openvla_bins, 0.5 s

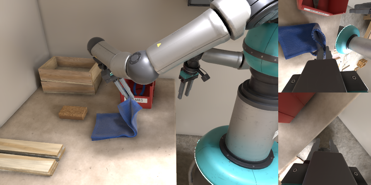R 207 11 1092, -9 76 65, 83 -30 47, 33. L -37 17 910, 48 77 42, 88 -45 -17, 7. Camera 647, 0 -84 -54

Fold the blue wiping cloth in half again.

128 128 128 128 128 128 106 90 154 142 139 109 164 21
